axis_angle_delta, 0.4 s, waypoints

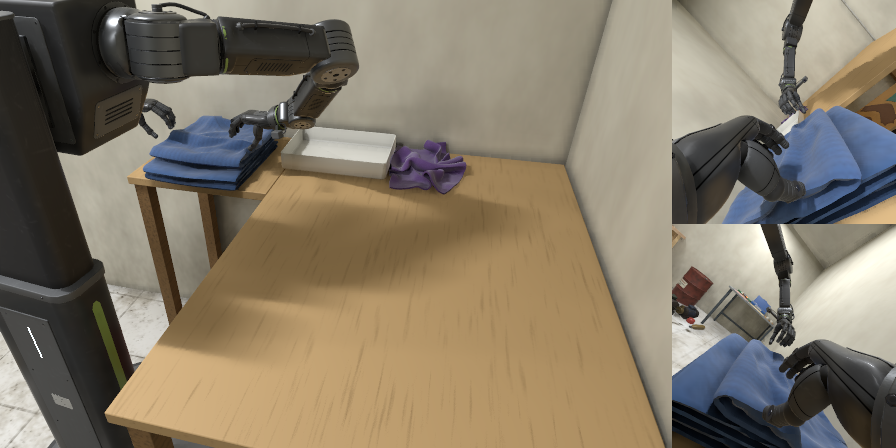R 476 -100 104, 4 53 -85, 5 85 53, 46, tips 12 10 104, 18 69 105, 3 69 105, -11 69 102, -23 71 92. L 473 149 102, 12 -52 -85, -19 83 -53, 46, tips 12 -10 105, 18 -68 106, 3 -68 106, -11 -69 102, -23 -71 92. Base. Camera -588 -723 612, 80 27 -54, 32 -95 0

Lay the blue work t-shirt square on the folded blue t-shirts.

right position: -0.8 -0.9 -1.7; rotation: 1.00 0.04 0.03 1.8; gripper: 4.7; thumb: 0.0 0.0 0.0; index: 0.0 0.0 0.0; middle: 0.0 0.1 0.0; ring: 0.0 0.1 0.0; little: 0.0 0.0 0.0
left position: -0.8 0.9 -1.5; rotation: -0.96 -0.27 -0.02 2.0; gripper: 4.7; thumb: 0.0 0.1 0.0; index: -0.1 -0.1 0.0; middle: 0.0 -0.1 0.0; ring: 0.0 -0.1 0.0; little: 0.0 0.0 0.0
